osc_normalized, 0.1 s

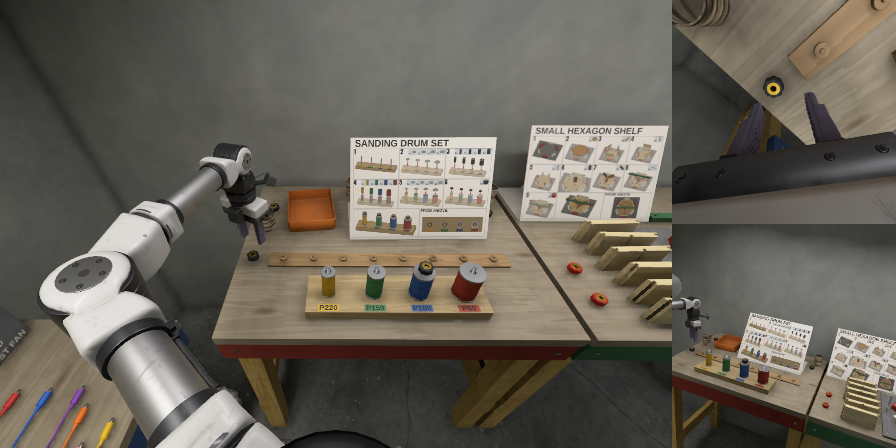R 818 220 98, -1 -1 -100, -48 -88 1, 47. Base. Head 0 41. Camera 254 0 633, 75 0 -66, 0 -100 0

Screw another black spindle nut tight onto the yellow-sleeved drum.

[0.004, 0.014, -0.056, -0.004, -0.004, 0.023, 0.15, 0.000, 0.000, 0.000, 0.000, 0.000]
